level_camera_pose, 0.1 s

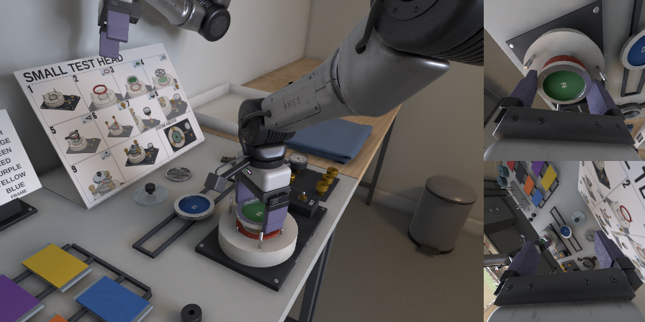R -253 149 731, 3 84 -54, -45 50 74, 94. L 52 380 508, 0 100 0, -50 0 87, 84. Base. Camera 464, 3 49 87, 100 -6 0
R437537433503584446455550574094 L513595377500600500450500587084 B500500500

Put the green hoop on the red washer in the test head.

L513597377500600500450500587076
